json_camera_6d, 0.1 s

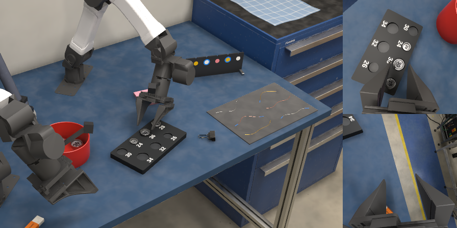R -201 166 1360, 50 71 50, 53 20 -82, 75. L -76 30 1700, -24 96 10, -93 -26 25, 44. Camera 1931, 6 -80 -59
{"right": {"position": [-0.201, 0.166, 1.360], "rotation": [0.684, -0.677, 0.273, 0.529, 0.201, -0.825], "gripper": 0.075}, "left": {"position": [-0.076, 0.030, 1.700], "rotation": [-0.270, 0.034, -0.962, -0.931, -0.262, 0.252], "gripper": 0.044}}

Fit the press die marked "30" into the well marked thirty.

{"right": {"position": [-0.201, 0.165, 1.361], "rotation": [0.683, -0.677, 0.274, 0.529, 0.201, -0.825], "gripper": 0.075}, "left": {"position": [-0.077, 0.033, 1.702], "rotation": [-0.270, 0.032, -0.962, -0.931, -0.264, 0.252], "gripper": 0.044}}
